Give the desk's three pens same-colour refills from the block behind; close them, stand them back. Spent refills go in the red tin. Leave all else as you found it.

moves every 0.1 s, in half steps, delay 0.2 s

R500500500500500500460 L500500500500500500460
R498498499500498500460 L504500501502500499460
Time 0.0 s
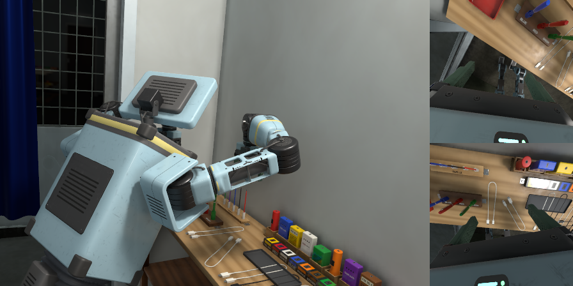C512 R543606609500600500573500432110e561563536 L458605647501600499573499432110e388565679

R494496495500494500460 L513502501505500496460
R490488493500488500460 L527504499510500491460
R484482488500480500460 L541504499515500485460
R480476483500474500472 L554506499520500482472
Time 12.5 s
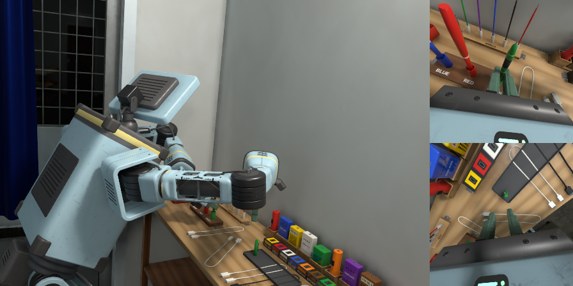C512 R548633573500600500474500403026e532581497 L515651632565557549561500421009e452583668

R474464539500604500500e504470534
R472466541500604500494e503468539
R470470546500602500500e500460542
R467478553502602499500e499464548
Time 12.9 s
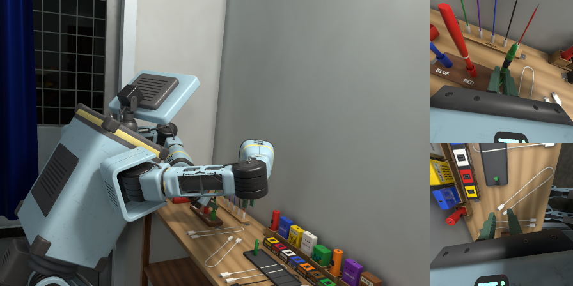C512 R543626580500600500418500442026e533576504 L515651632565557550561500421009e452583668

R462486565502600499500e500470558
R457494575501598502500e500474571
R451498583501596502500e495474585
R449504590500598500500e491478590
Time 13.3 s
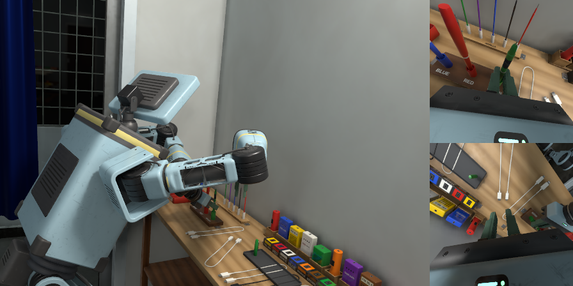C512 R535620594500600500403500524020e533568515 L515651632565557550561500421009e452583668

R447506592500600500500e483476594
R448506594502600499500
R448504594502600499500
R449506592500600500500
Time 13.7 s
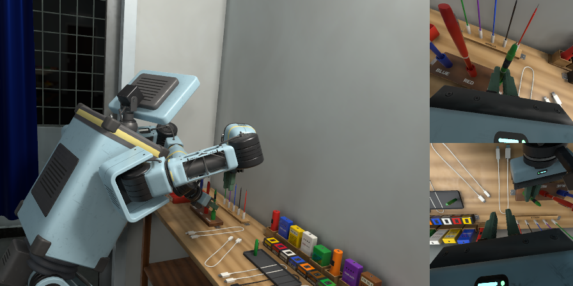C512 R524621613500600500445500584020e531563535 L515651632565557550561500421009e452583668

R460524570501600502500
R477548542502602499500
R490564517502600499500e491506526
R497566505501592502500e494506516
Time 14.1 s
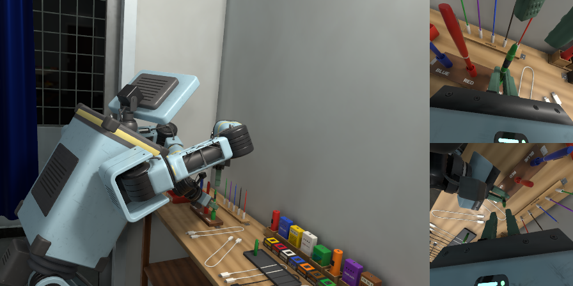C512 R514625631500600499518501598020e524560554 L515651632565557549561499420009e452583668

R500554500501570502500e495502512
R500534500500546500500e494496508
R500516500500524500500
hold
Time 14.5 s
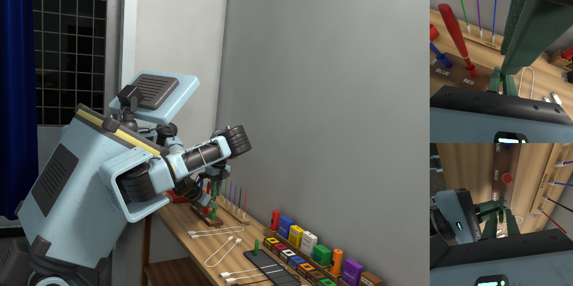C512 R513638632500600500571500570020e523561559 L515651632565557549561500421009e452583668

hold
hold
R500500500500500500480
hold
hold
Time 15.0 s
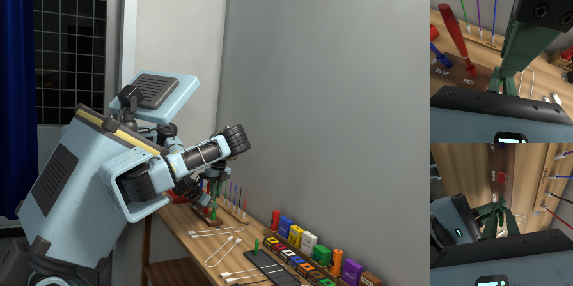C512 R513639632500600500576500565020e522561559 L515651632565557550561500421009e452583668

hold
R500500500500496500500
R500500500500464500500
R500500500499424498500
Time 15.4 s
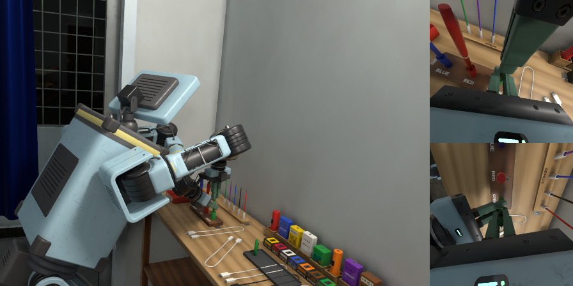C512 R513639632500600500576500565009e522561559 L515651632565557549561500421009e452583668

R500500500499402498500
R500500500500396500500
R500500500500396500500
R500500500500396500500
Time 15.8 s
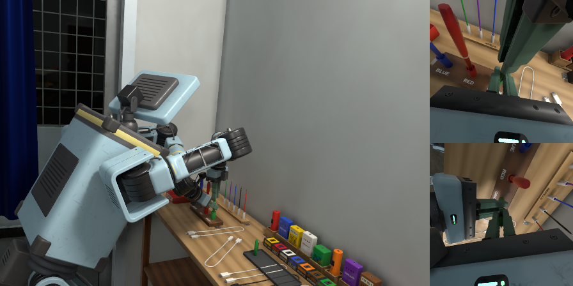C512 R513639632500600500546500589009e524564559 L515651632565557550561500421009e452583668

R500500500500396500500e505510496
R500500500500398500500
R500500500500398500500
R500500500499396498500
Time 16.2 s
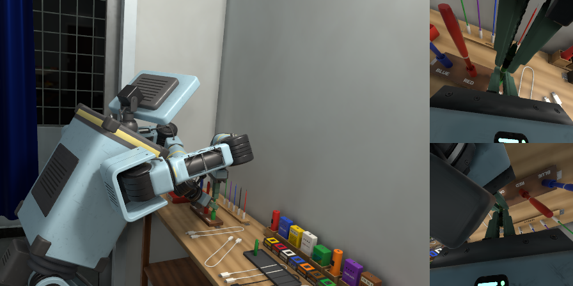C512 R513639632500600500459500591009e526568558 L515651632565557550561500420009e452583668

R500500500499396498500
R500500500500396500500
R500500500500396500500
R500500500500396500500e502506499
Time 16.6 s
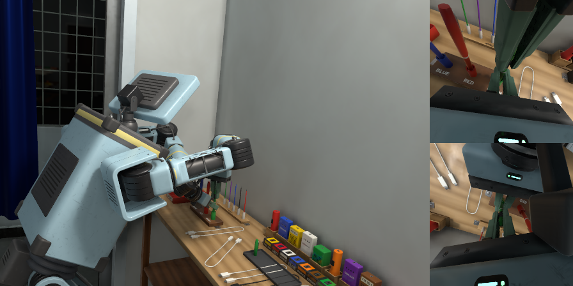C512 R513639632500600500407500536009e527571557 L515651632565557550561500421009e452583668

R500500500499396498500
R500500500499396498500
R500500500500398500500 L499502502
R500500500500398500500
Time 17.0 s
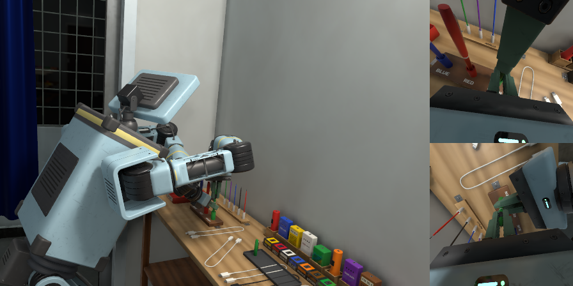C512 R513639632500600501409500459009e528574557 L515651632565557550561500421009e452582668

R500500500499396498500
R500500500499396498500
R500500500500396500500e501504502
R500500500500396500500
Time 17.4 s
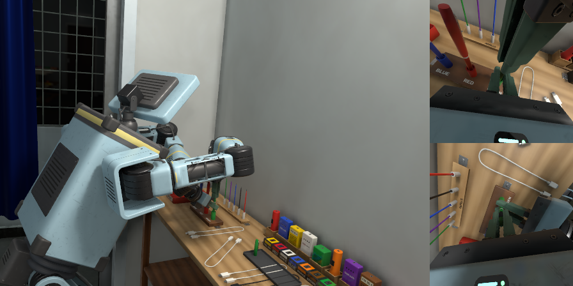C512 R513639632500600501464500407009e528577557 L515651632565557550561500421009e452582668

R501500502499396498500
R501500502499396498500
R501500502500398500500
R500500500500398500500
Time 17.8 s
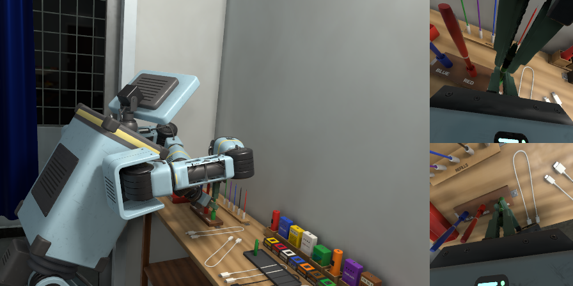C512 R513639632500600500541500409009e529579557 L515651632565557550561500421009e452583668

R500500500500396500500e500500500
R500500500500398500500
R501500502500432500500
R501500502500472500510
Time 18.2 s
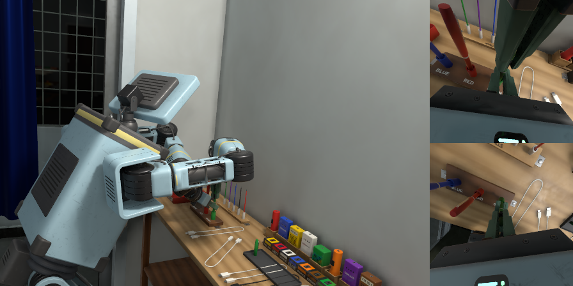C512 R513639632499600500594500465009e529581557 L515651632565557550561500421009e452583668

R501500502502494499509
hold
hold
hold
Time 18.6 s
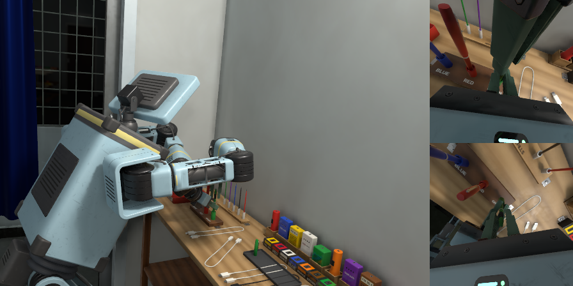C512 R513639632500600500600500496018e529581557 L515651632565557550561500421009e452583668

hold
R500500500498546501500
R500500500498590501500
R500500500500606500500
R500500500500606500500e498486501
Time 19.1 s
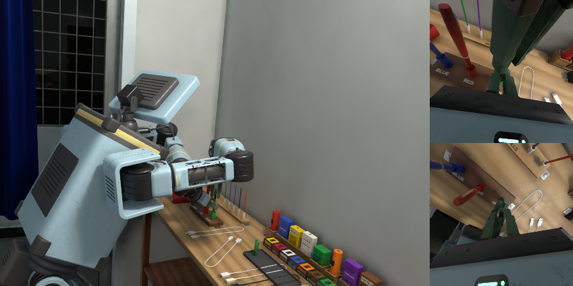C512 R513639632500600500596500472018e529581557 L515651632565557550561500421009e452583668

R500500500500606500500
R501500502500606500500
R500500500500608500500
R500500500500608500500
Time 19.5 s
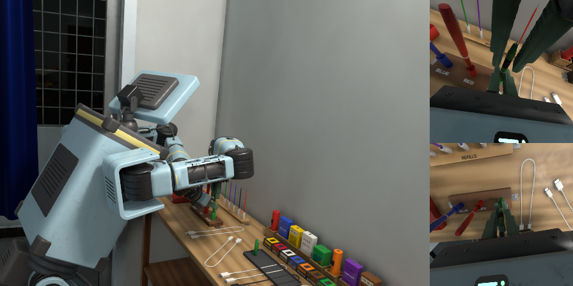C512 R513639632500600500546500411018e529579557 L515651632565557550561500421009e452583668

R498500501501606502500e498486501
R500500500501606502500
R501500502500606500500
R500500500500606500500
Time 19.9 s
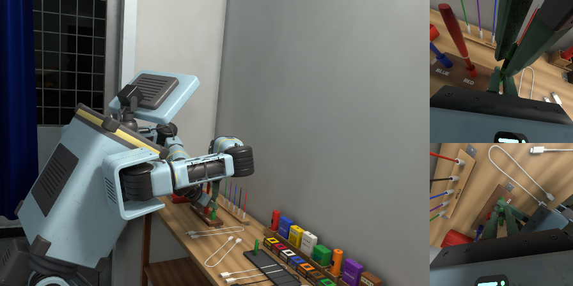C512 R513639632500600500468500405018e528577557 L515651632565557550561500421009e452583668

R500500500500606500500
R500500500500608500500e496486501
R501500502500608500500
R500500500500606500500
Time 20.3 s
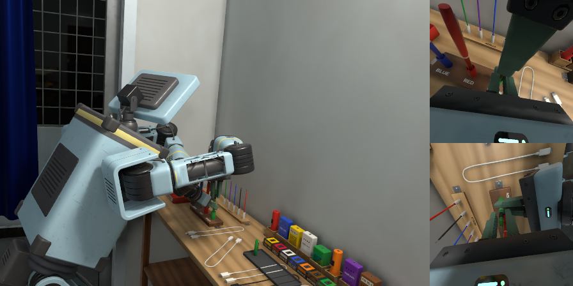C512 R513639632500600500409500458018e528575557 L515651632565557550561500421009e452583668

R500500500500606500500e495484504
R500500500501606502500
R501500502500606500500
R500500500500606500500e492478502
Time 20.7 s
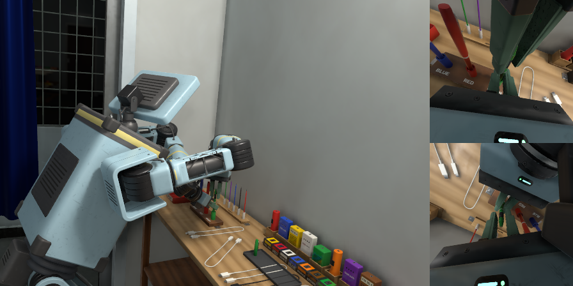C512 R513639632500600500407500537018e527572557 L515651632565557550561500421009e452583668

R500500500500608500500
R500500500500608500500
R500500500500606500500
R500500500500606500500
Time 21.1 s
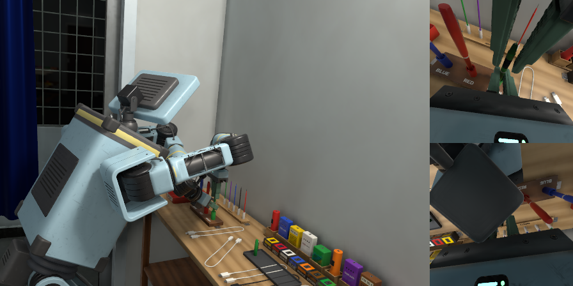C512 R513639632500600500463500593018e525568558 L515651632565557550561500421009e452583668

R501500502501606502500
R500500500501606502500e489478505
R500500500500606500500
R500500500500600500500
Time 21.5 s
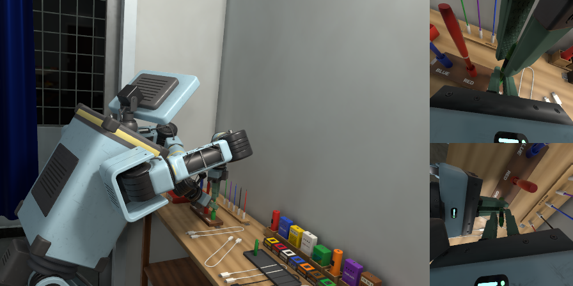C512 R513639632500600500542500591018e524565558 L515651632565557550561500421009e452583668

R501500502500562500500
R500500500498522501500
hold
hold
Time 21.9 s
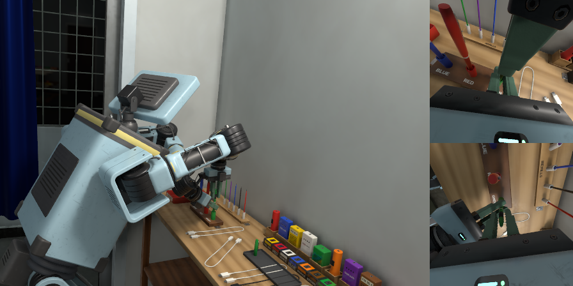C512 R513639632500600500585500553018e522560559 L515651632565557550561500421009e452583668

R500500500500498500482
hold
hold
hold
R500500500500492500500
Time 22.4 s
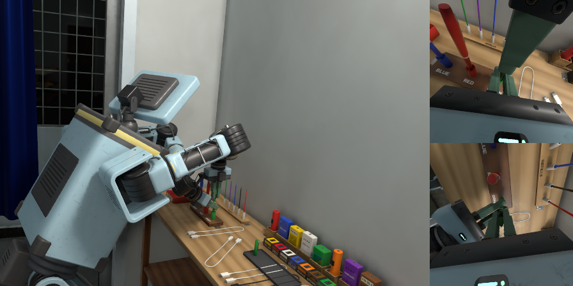C512 R513639632500600500585500553009e522560559 L515651632565557550561500421009e452583668

R500500500500456500500
R500500500500416500500
R500500500500398500500
R500500500500394500500
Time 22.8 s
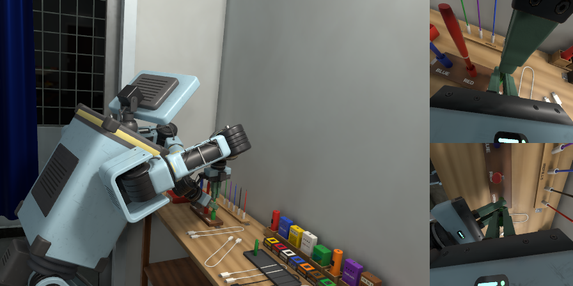C512 R513639632500600500576500565009e522561559 L515651632565557550561500421009e452583668

R500500500500392500500e508516498
R500500500500394500500
R500500500500394500500
R500500500500394500500
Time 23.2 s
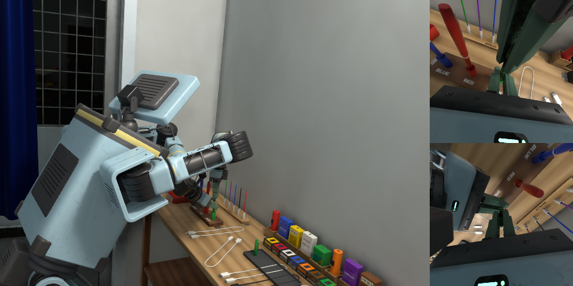C512 R513639632500600500507500600009e525566558 L515651632565557550561500421009e452583668

R500500500500394500500
R500500500500392500500e504514501
R500500500500392500500
R500500500500394500500
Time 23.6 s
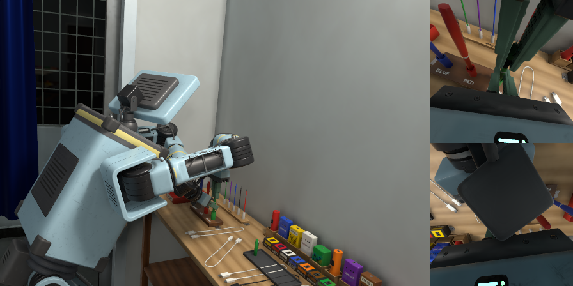C512 R513639632500600500433500574009e526570557 L515651632565557550561500421009e452583668

R500500500499394498500
R500500500499394498500e502508499
R500500500500394500500
R500500500498394501500
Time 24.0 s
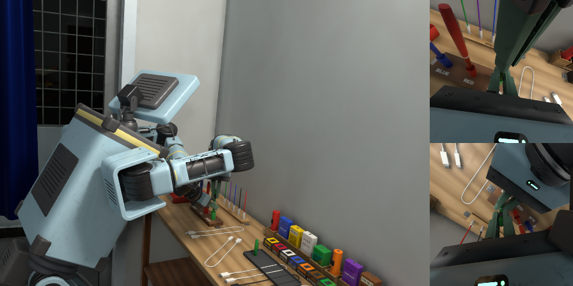C512 R513639632500600501400500502009e527573557 L515651632565557550561500421009e452582668

R500500500499392498500
R500500500499392498500e502508499
R500500500500394500500
R500500500500394500500
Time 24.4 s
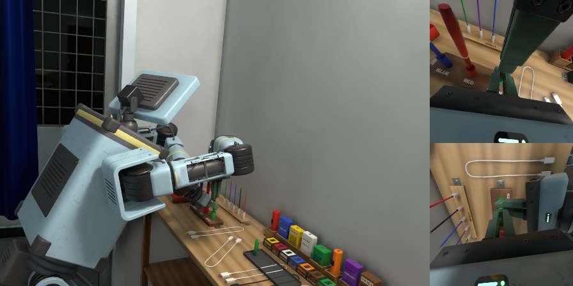C512 R513639632500600501430500429009e528576557 L515651632565557550561500421009e452583668

R500500500499394498500
R500500500499394498500e499504504
R501500502500392500500
R501500502500392500500
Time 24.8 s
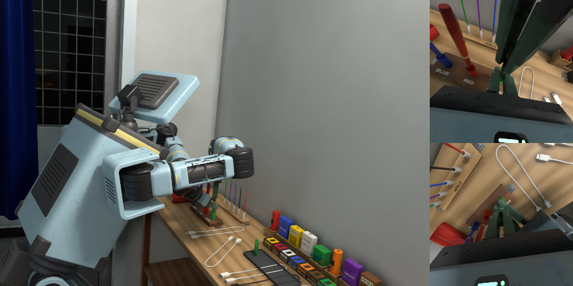C512 R513639632500600500503500400009e529579557 L515651632565557550561500421009e452583668

R501500502499394498500
R501500502499394498500
R501500502500394500500e500500500
R500500500502400499500
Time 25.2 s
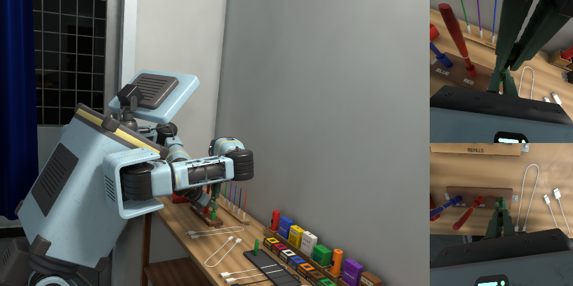C512 R513639632500600500575500433009e529580557 L515651632565557550561499421009e452582668

R500500500502438499500
R501500502500478500510
R501500502500496500509
hold
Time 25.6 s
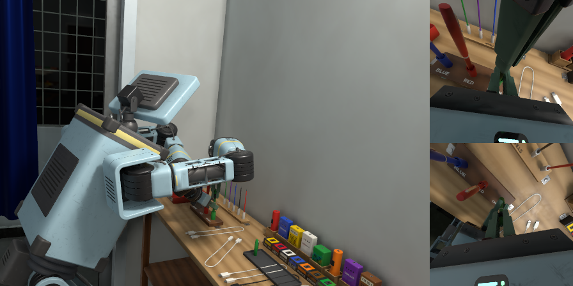C512 R513639632500600500600500494009e529581557 L515651632565557550561500421009e452583668

hold
hold
hold
R500500500500540500500
R500500500500578500500
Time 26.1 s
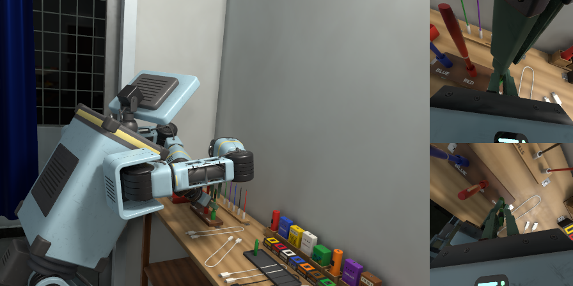C512 R513638632500600500600500496018e529581557 L515651632565557550561500421009e452583668

R500500500500590500500
R500500500500590500500
R500500500501590502500e499490498
R501500502501590502500
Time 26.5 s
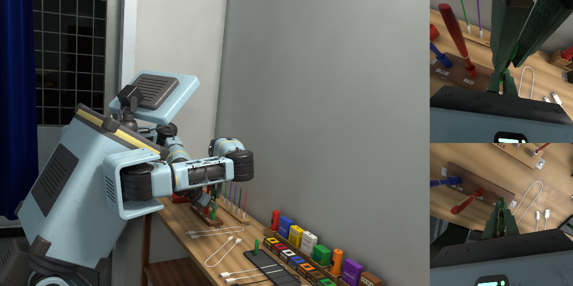C512 R513638632500600500588500452018e529581557 L515651632565557550561500421009e452583668

R501500502500590500500
R498502501498590501500
R500500500500592500500
R500500500500586500500e498486501
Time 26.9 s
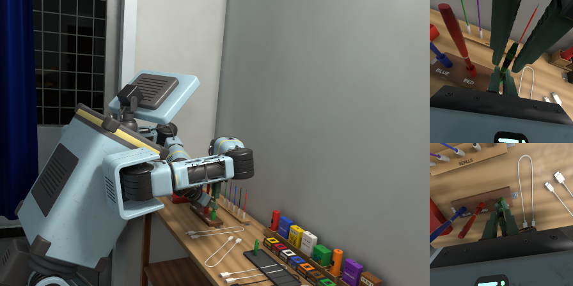C512 R513638632500600500537500407018e529579557 L515651632565557550561500421009e452583668

R500500500500552500500
R501500502500518500500
hold
hold
